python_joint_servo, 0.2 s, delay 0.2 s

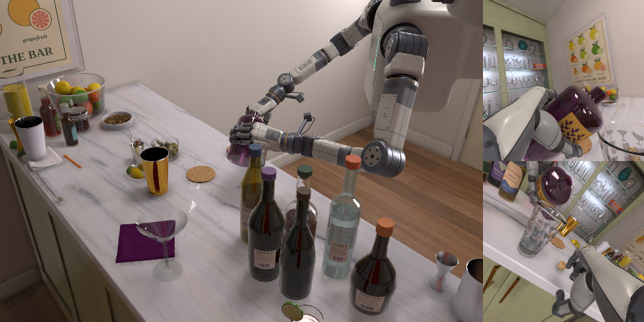R joints 22 52 -57 83 123 -16 -77, 447 -172 60, 23 25 -94, 67 66 34, 29, tips 16 16 107, 16 77 107, 7 43 74, -10 40 66, -21 40 59. L joints 9 37 -56 101 104 40 -41, 466 62 169, 68 -47 -56, -71 -22 -67, 82, tips 18 10 123, 20 -87 126, 4 -87 126, -13 -88 123, -27 -91 109. Torso joints 814. Camera 361 1308 870, 8 -84 -53, -100 -9 0
right.servo_j([0.383, 0.913, -0.994, 1.443, 2.154, -0.274, -1.346])
right.gripper.move(0.029)
right.move_thumb(0.016, 0.016, 0.107)
right.move_index(0.016, 0.077, 0.107)
right.move_middle(0.007, 0.043, 0.074)
right.move_ring(-0.010, 0.040, 0.066)
right.move_little(-0.021, 0.040, 0.059)
left.servo_j([0.150, 0.645, -0.983, 1.767, 1.816, 0.696, -0.720])
left.gripper.move(0.082)
left.move_thumb(0.018, 0.010, 0.123)
left.move_index(0.020, -0.087, 0.126)
left.move_middle(0.004, -0.087, 0.126)
left.move_ring(-0.013, -0.088, 0.123)
left.move_little(-0.027, -0.091, 0.109)
torso.move(0.814)

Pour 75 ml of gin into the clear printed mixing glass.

right.servo_j([0.379, 0.914, -0.991, 1.445, 2.155, -0.273, -1.349])
right.move_thumb(0.015, 0.015, 0.108)
right.move_ring(-0.010, 0.040, 0.065)
right.move_little(-0.021, 0.039, 0.059)
left.servo_j([0.169, 0.678, -0.995, 1.841, 1.920, 0.727, -1.031])
left.gripper.move(0.067)
left.move_thumb(0.011, -0.013, 0.125)
left.move_index(0.021, -0.070, 0.125)
left.move_middle(0.006, -0.077, 0.123)
left.move_ring(-0.012, -0.084, 0.122)
left.move_little(-0.026, -0.086, 0.110)
